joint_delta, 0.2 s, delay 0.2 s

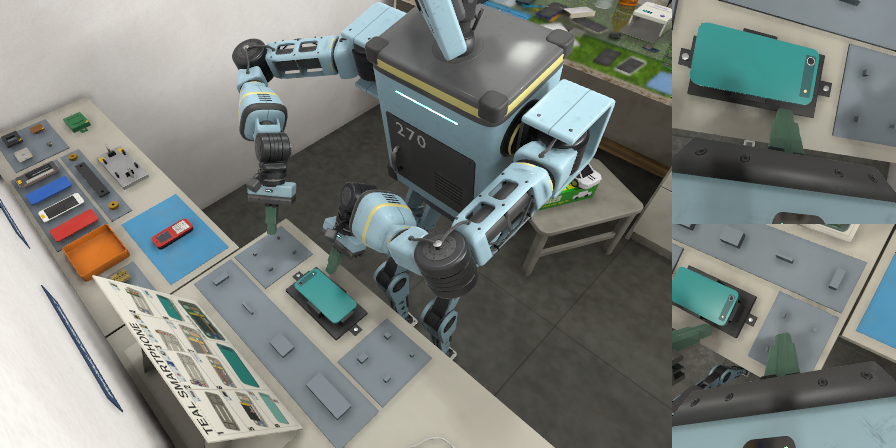R joints 87 60 -92 125 -122 55 34, 437 -196 951, 40 31 -86, 62 -78 0, 0. L joints 92 6 -109 109 -134 84 112, 382 -35 890, 46 -1 -89, -1 -100 1, 0. Torso joints 495. Base. Camera 810 514 1845, -42 -51 -75, -74 67 -4

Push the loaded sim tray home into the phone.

R501500500500500501500500 L496480470532426548559501 B500500500
